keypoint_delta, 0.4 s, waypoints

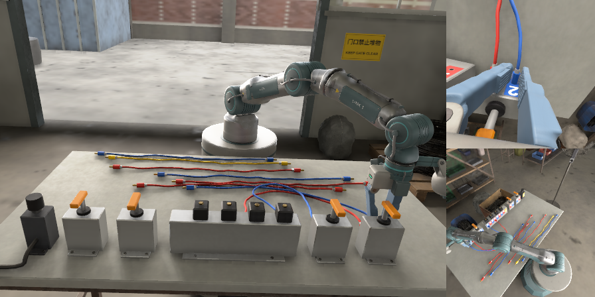R 438 503 721, 0 100 1, 100 0 -4, 16. Base. Camera 1369, 2 40 91, 100 -4 0

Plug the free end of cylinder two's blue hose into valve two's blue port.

R417477542508503507516498485 B500500500
